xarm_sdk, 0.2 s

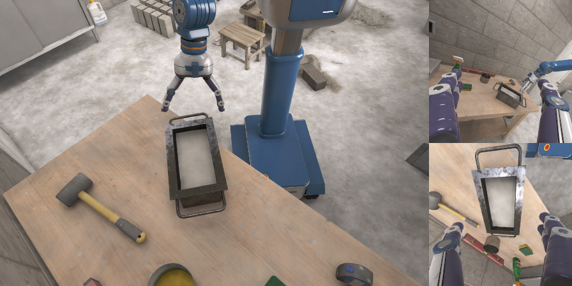R 479 -383 258, 22 -13 -97, -11 98 -16, 126, tips 0 -75 146, 12 74 146, -12 74 146. L 584 139 464, 39 -92 -7, -85 -39 36, 126, tips 0 75 145, 12 -74 147, -12 -74 147. Camera 990 -308 760, -60 -4 -80, 3 100 -7
right.set_servo_cartesian([479.4, -383.1, 258.4, -170.5, 11.9, -171.8])
right.set_gripper_position(850)
right.move_thumb(0.0, -74.8, 146.0)
right.move_index(11.5, 73.8, 146.3)
right.move_middle(-11.5, 73.9, 146.3)
left.set_servo_cartesian([583.6, 138.7, 464.0, 100.6, -68.6, 13.3])
left.set_gripper_position(850)
left.move_thumb(0.0, 75.1, 145.5)
left.move_index(11.5, -74.1, 146.5)
left.move_middle(-11.5, -74.1, 146.5)

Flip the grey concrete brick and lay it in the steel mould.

finish()
